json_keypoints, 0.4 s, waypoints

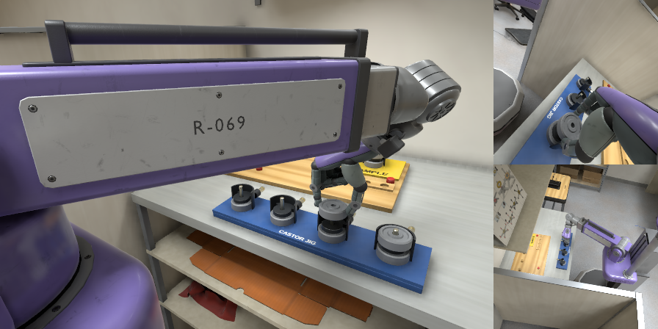R 483 -142 86, 0 1 -100, 3 100 1, 22, tips 15 16 122, 16 73 123, 7 32 70, -8 28 64, -17 31 56. Base. Camera 28 -292 365, 75 54 -39, 57 -82 -7
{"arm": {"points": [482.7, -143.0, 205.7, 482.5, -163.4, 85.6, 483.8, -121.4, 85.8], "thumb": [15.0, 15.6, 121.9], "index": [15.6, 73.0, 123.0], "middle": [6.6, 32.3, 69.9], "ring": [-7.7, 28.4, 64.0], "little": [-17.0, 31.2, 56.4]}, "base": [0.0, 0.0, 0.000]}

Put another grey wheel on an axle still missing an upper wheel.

{"arm": {"points": [482.1, -143.2, 196.5, 482.1, -156.1, 76.4, 482.9, -128.9, 76.5], "thumb": [15.1, 18.1, 121.4], "index": [15.7, 70.6, 122.5], "middle": [6.6, 31.7, 70.5], "ring": [-7.7, 27.9, 63.5], "little": [-16.6, 31.2, 57.1]}, "base": [-0.1, 0.1, 0.000]}
